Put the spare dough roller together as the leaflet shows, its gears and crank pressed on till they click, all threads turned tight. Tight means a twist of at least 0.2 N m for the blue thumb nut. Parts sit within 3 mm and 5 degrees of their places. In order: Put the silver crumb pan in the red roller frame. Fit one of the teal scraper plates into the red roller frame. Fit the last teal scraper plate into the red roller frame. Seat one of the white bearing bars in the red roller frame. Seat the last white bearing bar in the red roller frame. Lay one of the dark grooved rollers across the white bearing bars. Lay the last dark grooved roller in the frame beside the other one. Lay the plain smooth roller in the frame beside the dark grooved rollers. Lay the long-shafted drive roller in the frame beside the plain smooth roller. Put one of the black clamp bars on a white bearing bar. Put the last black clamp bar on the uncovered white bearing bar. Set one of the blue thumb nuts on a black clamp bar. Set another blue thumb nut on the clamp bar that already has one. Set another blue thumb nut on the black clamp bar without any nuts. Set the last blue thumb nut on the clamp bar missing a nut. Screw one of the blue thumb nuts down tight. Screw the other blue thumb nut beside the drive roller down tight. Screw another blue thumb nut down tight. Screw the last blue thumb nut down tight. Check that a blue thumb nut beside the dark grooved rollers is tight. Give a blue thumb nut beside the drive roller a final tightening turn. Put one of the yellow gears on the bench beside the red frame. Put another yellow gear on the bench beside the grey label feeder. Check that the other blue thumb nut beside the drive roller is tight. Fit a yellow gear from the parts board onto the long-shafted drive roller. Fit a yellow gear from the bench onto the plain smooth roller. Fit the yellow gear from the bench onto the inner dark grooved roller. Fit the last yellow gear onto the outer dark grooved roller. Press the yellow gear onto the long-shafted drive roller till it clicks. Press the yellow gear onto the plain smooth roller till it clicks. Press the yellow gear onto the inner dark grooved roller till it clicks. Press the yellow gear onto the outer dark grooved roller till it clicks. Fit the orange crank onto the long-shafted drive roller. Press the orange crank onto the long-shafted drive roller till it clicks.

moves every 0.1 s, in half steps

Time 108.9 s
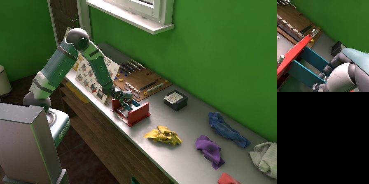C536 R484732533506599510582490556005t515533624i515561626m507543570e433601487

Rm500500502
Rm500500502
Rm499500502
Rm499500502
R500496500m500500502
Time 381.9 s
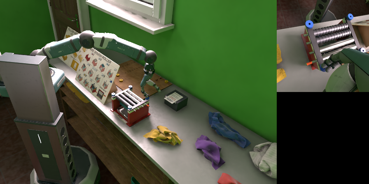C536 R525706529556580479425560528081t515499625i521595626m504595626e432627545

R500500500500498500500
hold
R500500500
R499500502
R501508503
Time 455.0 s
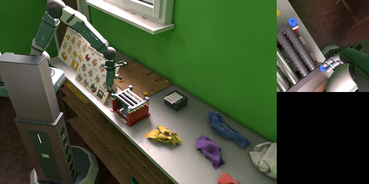C536 R468705549530580552460560431082t515499625i521596625m504595625e395587550

R476500512500374500500
R474500505500374500500
R476500501500374500500
R476500495500374500500
R476500489500374500500
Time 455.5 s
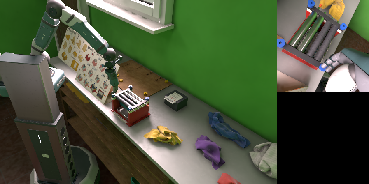C536 R459705550466580550545560434081t515499625i521595625m504595625e395587549

R481500484500374500500
R484500481500374500500
R487500478500374500500
R492500476500374500500
R499500474500374500500
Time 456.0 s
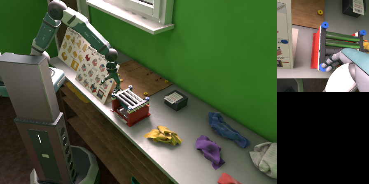C536 R455705543440580498580560502081t515499625i521595625m504595625e397588548

R506500474500374500500
R511500478500374500500
R514500480500374500500
R519500484500374500500
R522500487500374500500
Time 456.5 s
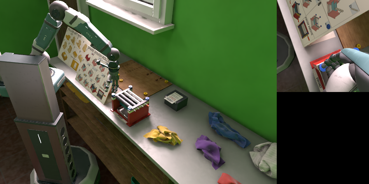C536 R460705535482580443525560576081t515499625i521595625m504595625e399589549

R524500494500374500500
R526500499500374500500
R526500506500374500500
R522504511500374500500
R519504516500374500500
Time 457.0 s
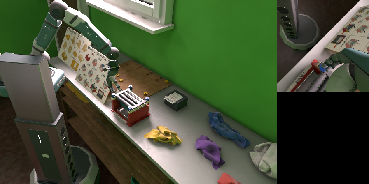C536 R468706536539580454449560561081t515499625i521595625m504595625e398589550

R517504517500382500500
R510502513500424500500
R504502506500470500500
hold
R500500500500500500500
hold
R498502499
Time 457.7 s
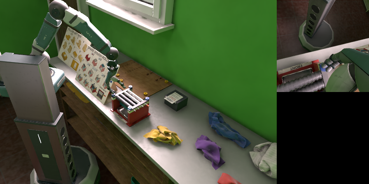C536 R471706539557580482424560524081t515499625i521595625m504595625e398588550

R500510500
R498518499500508500500
R495514492500548500500
R489508485500594500500
R483506483500620500500i501504500
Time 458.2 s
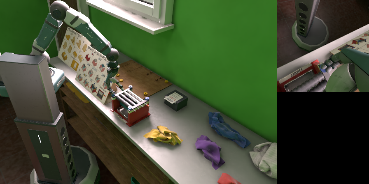C536 R469708537548580465435560547078t515499625i520591626m504593625e400590550

R481506484500628500500
R476506489501628498500i501506499m500502500
R474506494501628498500i501507499
R474506501500628500500i501508499
R474506507500628500500i501508499
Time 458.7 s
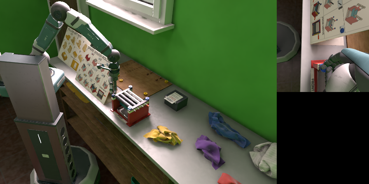C536 R461708534489580441514560579078t515499625i521590626m504594625e401590549

R478506513500628500500i501509499m500502501
R480506518500626500500i501510499
R485506522500628500500m500503501
R489506524500628500500i501511498m500503500
R494506526501628503500i502512498
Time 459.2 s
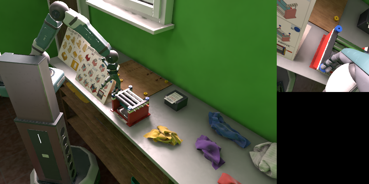C536 R455708540445580478575559530078t515499625i521591626m504593626e399589548

R501506526501626503500i502512497m500503500
R510506525501628503500i502512497m500503500
R515506523499628502500i502512497
R518506520500626500500i501512498
R522506515500626500500i501512498
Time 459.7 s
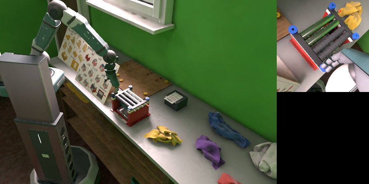C536 R458708549461580545553560440080t515499625i521593625m504594625e397588548

R526506510501628503500
R528506505501628503500
R527506496501628503500i501512498
R525508490500626500500
R522508487500626500500
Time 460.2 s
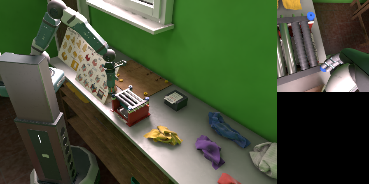C536 R467708550524580555470560426081t515499625i521594626m504595625e396588549

R519508484500628500500i502512497
R515508478501628503500
R509506478501620503500m499500500
R504496484500578500500
R500486494500524500500
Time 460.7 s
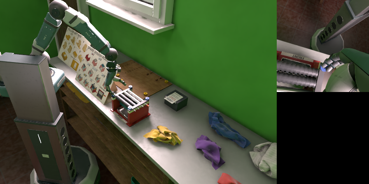C536 R472708543559580511421560485083t515499625i522598625m504596625e398588550

R495486507500456500500m500499500
R493490519501404498500i499497501
R489498522501380498500i499491502
R486500520500376500500i499490502
R481500516500374500500
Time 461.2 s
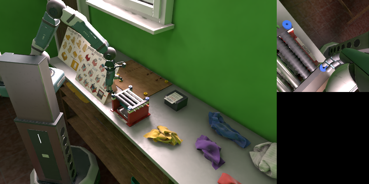C536 R468706549536580548452560436082t515499625i522597625m504595625e395587550

R477500510500374500500
R474500505500374500500
R474500501500374500500
R476500495500374500500
R478500489500374500500
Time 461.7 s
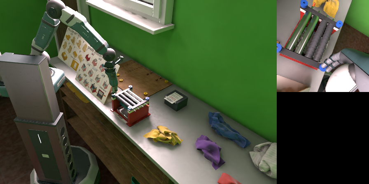C536 R460706550472580553537560429081t515499625i522595625m504595625e395587549

R481500484500374500500
R482500480500374500500
R487500478500374500500
R494500476500374500500
R501500475500374500500
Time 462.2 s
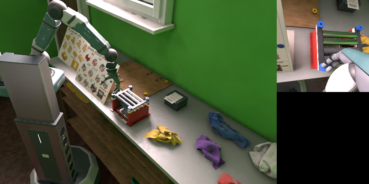C536 R455706544440580505580560494081t515499625i522595625m504595625e397588548

R505500476500374500500
R509500478500374500500
R514500480500374500500
R519500484500374500500
R522500487500374500500
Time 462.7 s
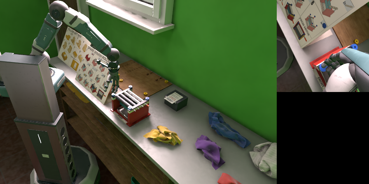C536 R459706535476580445533560573081t515499625i522595625m504595625e399589549

R524500494500374500500
R526500499500374500500
R526500506500374500500
R524502509500374500500
R519504516500374500500
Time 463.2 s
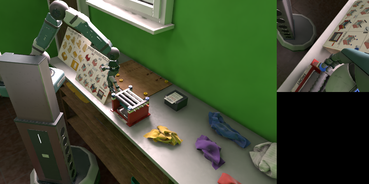C536 R468706536539580454449560561081t515499625i522595625m504595625e398589550

R514506518500382500500
R510504513500424500500
R504500506500468500500
hold
hold
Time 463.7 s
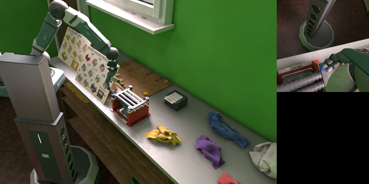C536 R471706539558580482424560523081t515499625i522595625m504595625e398588550

R500512500500502500500
R499520497500510500500
R493516491500552500500
R489508485500596500500m501500500
R483506483500620500500
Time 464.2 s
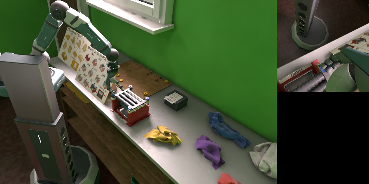C536 R470708538552580469431560541078t515499625i521591625m503593625e400590550

R480506486500626500500i500504500
R476506491501628498500i499505500
R474506494501628498500i499506500m501502501
R474506501500628500500i499508500m501503501
R476506506500628500500i500509499
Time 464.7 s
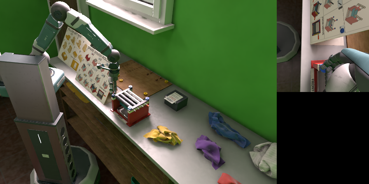C536 R461708535489580441515560579077t515499625i521590626m504593625e401590549

R478506513500628500500i500510498
R481508516500628500500
R486506520500628500500i500511498m500503500
R489506524500628500500i500512498
R496506526501628503500m500504500
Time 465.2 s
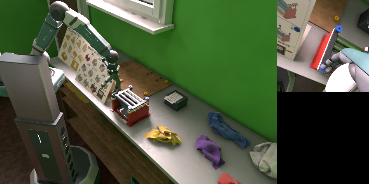C536 R455708541443580484578559521078t515499625i521591626m504594625e399589548

R501506526501628503500i500512497
R508506524501628503500i501513497
R513508522500628500500
R519508518502628501500
R522506515501626503500i501512498
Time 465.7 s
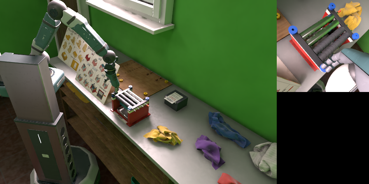C536 R457708548457581540560559446079t515499625i521593625m504594625e397588548

R524506509501628503500i501513497
R526508504501628503500m500503500
R527508498501628503500
R524508492501628503500
R520508486501628503500i501512498
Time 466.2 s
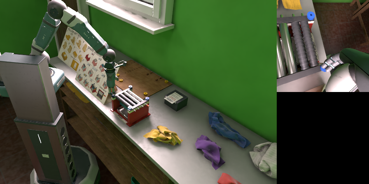C536 R466708550518580558478560423080t515499625i521594625m504595625e396588550

R518508481500626500500
R513508477500628500500
R509506478500620500500m499502500
R504496484500578500500m499501500
R500488496500524500500
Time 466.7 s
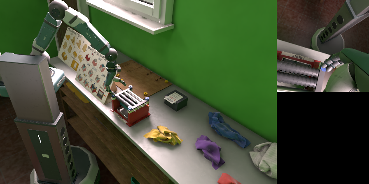C536 R472708543559580511422560485083t515499625i521597625m504596625e398588550

R495486509500458500500m500499500
R493492519500406500500i500501500m500498500
R489496522500380500500i499492502
R486500520500374500500i499490502
R481500516500374500500i500491502
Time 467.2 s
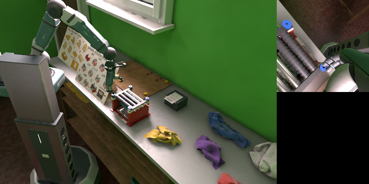C536 R469706549536580548452560436083t515499625i521599625m504595625e395587550

R477500510500374500500
R474500505500374500500i500498500
R474500501500374500500
R476500495500374500500
R476500489500374500500
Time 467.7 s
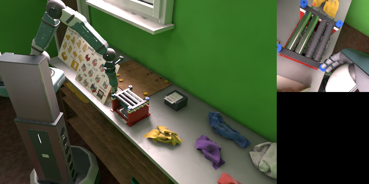C536 R460706550472580553537560429080t515499625i521594625m504595625e395587549

R481500484500374500500
R484500481500374500500
R489500479500374500500
R492500476500374500500
R499500474500374500500
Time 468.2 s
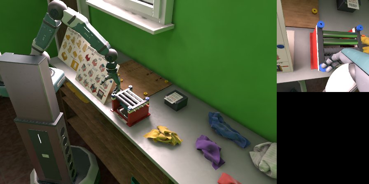C536 R455706543440580498580560502080t515499625i521594625m504595625e397588548

R503500475500374500500
R511500478500374500500
R516500481500374500500
R519500484500374500500
R522500487500374500500
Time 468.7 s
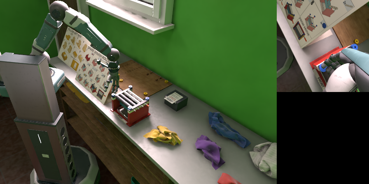C536 R459706535476580445533560573080t515499625i521594625m504595625e399589549

R524500494500374500500
R524500499500374500500
R524500505500374500500
R524502509500374500500
R520504514500374500500
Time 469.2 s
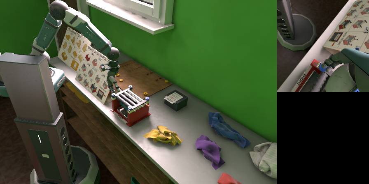C536 R467706535533580450456560567080t515499625i521594625m504595625e398589550

R517506517500382500500
R509504514500424500500
R504502506500470500500
hold
hold
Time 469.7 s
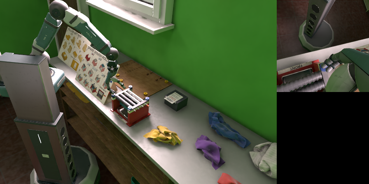C536 R471707539557580482424560524080t515499625i521594625m504595625e398589550

R500508500
R498516499500508500500
R495514492500548500500
R489508485500594500500
R483506483500622500500i500504500m501501500
